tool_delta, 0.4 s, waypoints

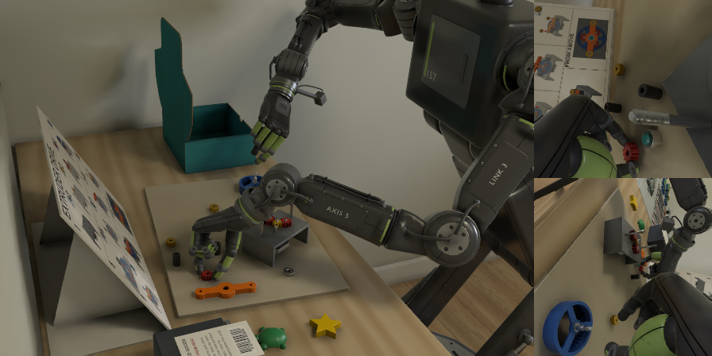R 8 625 1265, -53 84 -11, 20 0 -98, 16, tips 15 25 125, 15 69 126, 6 44 74, -10 40 66, -21 39 59. L -76 704 932, -21 90 -38, 87 -1 -50, 9, tips 15 -30 124, 15 -64 125, 6 -44 72, -10 -40 63, -22 -39 57. Base. Camera 1529, 2 48 88, 100 -5 0

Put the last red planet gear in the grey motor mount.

R500500500500500500501t500499500i499500500m500500500r500500499l500500500 L491500482500500502491t501493498i501507498m500500495r500500496l501499497 B500500500
